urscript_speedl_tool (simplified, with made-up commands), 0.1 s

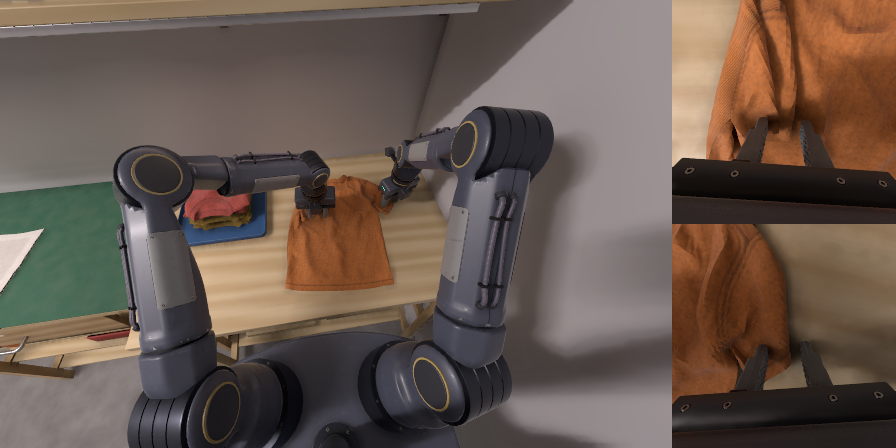R 179 635 547, -8 98 16, 89 0 46, 37. L -59 629 489, -1 98 18, 100 0 5, 37. Base. Head -7 54. Camera 1451, 0 81 58, 100 0 0

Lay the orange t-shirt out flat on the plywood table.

right: speedl(in_tool([0.004, -0.011, 0.000, 0.03, 0.02, 0.01]), a=5)
right: rq_move(193)
left: speedl(in_tool([-0.001, 0.010, -0.003, 0.00, 0.00, 0.00]), a=5)
left: rq_move(194)
set_base([0.000, 0.000, 0.00])
set_head([0.00, 0.00])
